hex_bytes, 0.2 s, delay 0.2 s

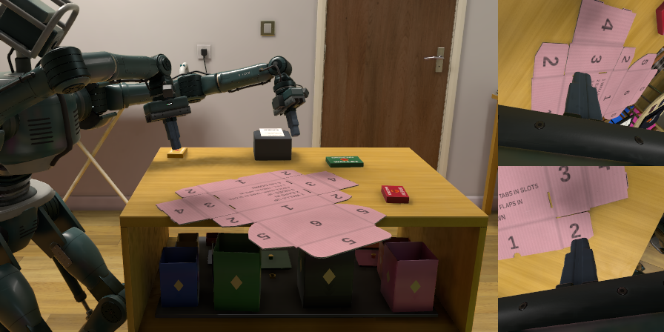R -191 352 1334, 24 94 -25, -84 7 -53, 0. L 139 360 1520, 21 85 -48, 45 -52 -73, 0. Base. Camera 483, 0 29 96, 100 0 0

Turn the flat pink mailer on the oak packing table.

80888F9437976C47F2FFF86F7BE93483F88A82EFFF800800800
